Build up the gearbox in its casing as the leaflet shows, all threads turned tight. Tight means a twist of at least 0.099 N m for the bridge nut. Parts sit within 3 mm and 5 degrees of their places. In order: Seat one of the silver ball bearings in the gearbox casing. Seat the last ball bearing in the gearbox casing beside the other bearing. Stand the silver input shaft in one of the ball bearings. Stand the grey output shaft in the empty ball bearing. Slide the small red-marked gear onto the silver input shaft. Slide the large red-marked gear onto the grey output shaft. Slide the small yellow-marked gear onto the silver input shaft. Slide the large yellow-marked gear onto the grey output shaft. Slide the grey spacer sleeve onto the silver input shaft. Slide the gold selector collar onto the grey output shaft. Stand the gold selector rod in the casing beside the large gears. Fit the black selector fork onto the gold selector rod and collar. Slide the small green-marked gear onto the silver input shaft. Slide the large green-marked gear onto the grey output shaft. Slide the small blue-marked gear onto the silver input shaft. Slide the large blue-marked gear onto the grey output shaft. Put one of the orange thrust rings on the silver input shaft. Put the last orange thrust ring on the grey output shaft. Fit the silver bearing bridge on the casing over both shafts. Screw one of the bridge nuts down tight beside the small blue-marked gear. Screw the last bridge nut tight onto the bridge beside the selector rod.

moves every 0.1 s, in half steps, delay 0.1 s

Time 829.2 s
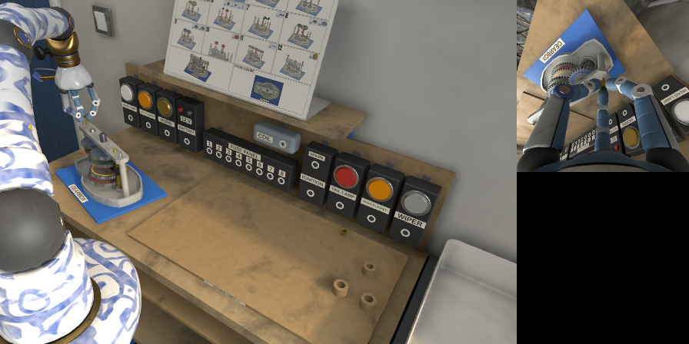C533 R387626509506600505540493591009t500488646i511507646m490506646e393555426

R501510498
R501508498
hold
R500498500
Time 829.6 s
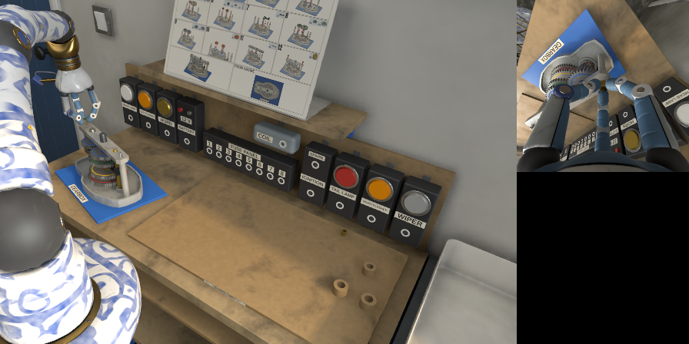C533 R387627509506600505540493591008t500489646i511507646m490506646e393555426

hold
hold
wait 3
R504504502495514507500m506496497
R506506502490532513500t500507497i491495495m508495497
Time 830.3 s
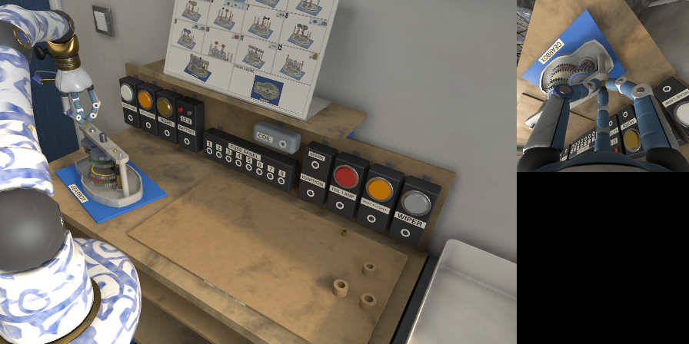C533 R387627509506600505541493591009t500488646i511507646m490506646e394555427

R504506502493560512500t500508496i490494494m509494495
R502504501498586506500t500509496i488494494m510494495
R502504501500600500500t500511495i487494493m511493494
R502504501500604500500t500511494
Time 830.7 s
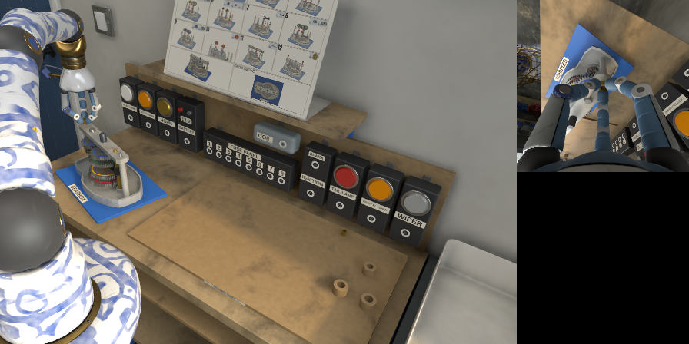C533 R387627509500600500574500567008t500488646i511506646m491506646e395558429

R502504501500602500500
R502504501500604500500
R504504502500604500500
R504504502500604500500
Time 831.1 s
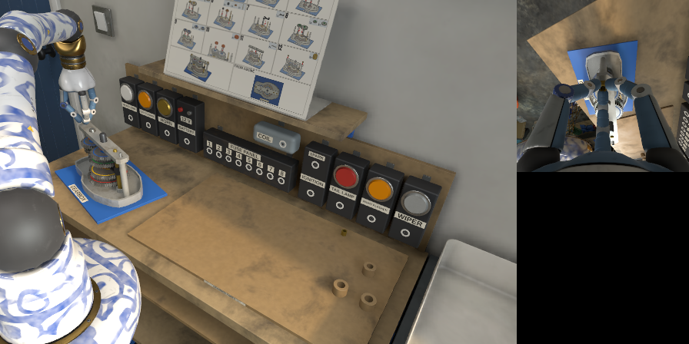C533 R387627509500600500599500487008t500488646i511506646m490506646e393559428

R504504502500604500500e486512498
R504504500500596500500
R504504500498560499500
R504504500498522499500
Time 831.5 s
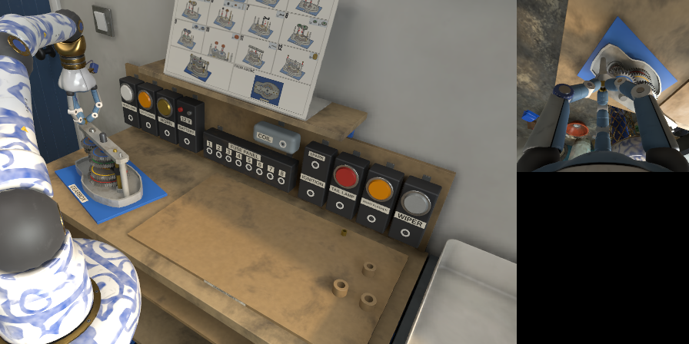C533 R387627509500600500571500430008t500488646i511506645m490505646e391560428

hold
hold
R500500500500500500500
hold
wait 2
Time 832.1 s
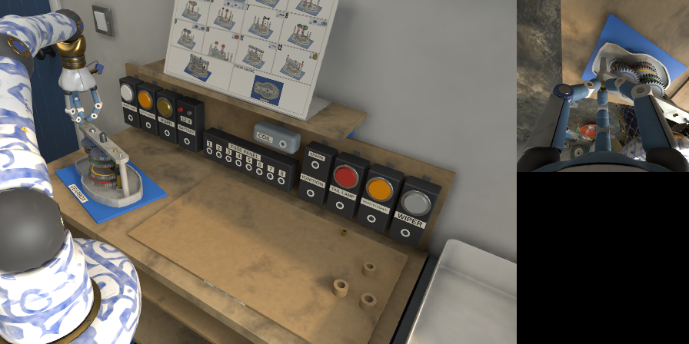C533 R387627509500600500564500423008t500488646i511506646m490505646e391561428

R500500500
hold
Rm512493493
hold
Ri489494494
R502502501t500505498i494497497m506497497
R504504500t500499500i499500500m500500501
R504504500500494500500i501500500m499500500
R502504501500482500500t500499500i502501500m499501500
R500502500501454498500t500499499i502501500m499501499
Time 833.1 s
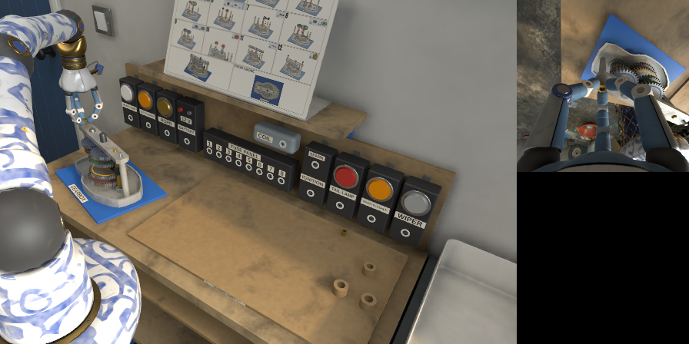C533 R387628509500600500569500427012t500486647i512507646m488506647e391561428

R501500498501420498500t500497499i503502500m498502499
R500500500500400500500i502501500m497502499
R502498501500392500500t500498500m498501500
R502498501500392500500m498501500
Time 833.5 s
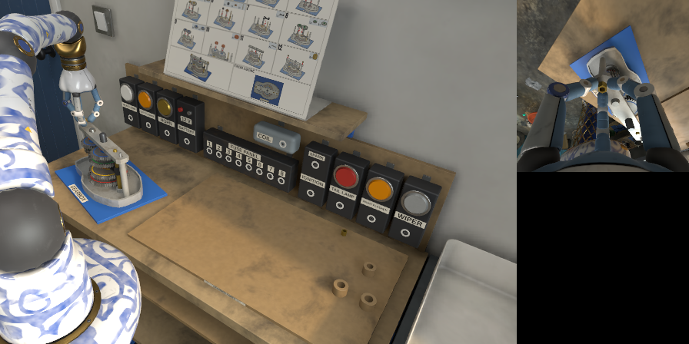C533 R387628509501600500599499488017t500483646i514508646m486508646e393560428

R501498498500394500500i501501500
R500500500500394500500
R500500500500394500500i501501501
R500498500500392500500e506496500
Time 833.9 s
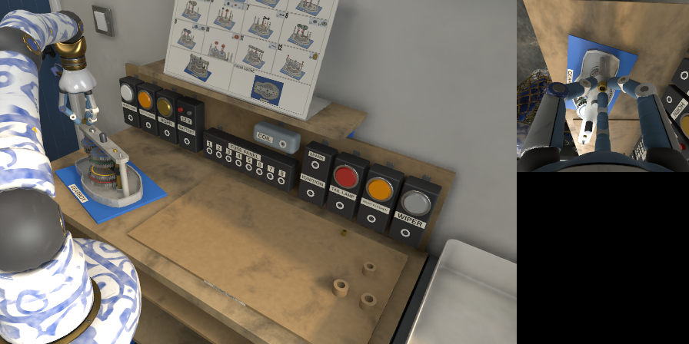C533 R387628509501600500583500555019t500482646i515509646m485509646e395558429

R501498498500392500500
R501500498500392500500
R500500500500394500500
R500500500500394500500
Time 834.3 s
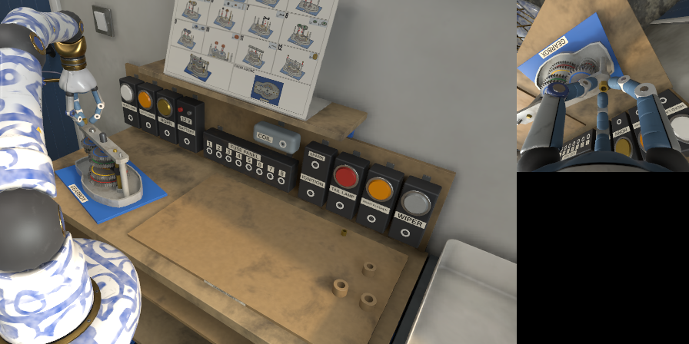C533 R387628509500600500517500599020t500482646i515509647m484509646e397557429

R500500500500394500500
R500498500500392500500
R500498500500392500500
R500500500500394500500
